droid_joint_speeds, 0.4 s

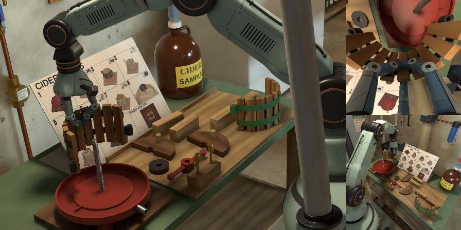R joints -24 38 67 -3 67 -29, 553 248 205, 1 1 -100, 59 81 1, 6, tips 0 -10 142, 7 -1 140, -14 9 144. Torso joints 270. Base. Camera -475 1050 865, 58 -67 -46, -78 -62 -8

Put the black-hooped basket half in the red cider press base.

[-0.21, 0.10, 0.06, -0.03, -0.15, 0.18, 0.96, 0.000, 0.000, 0.000, -0.003, 0.000, 0.000, -0.003, -0.003, -0.002, 0.000, 0.000, 0.000, 0.000]
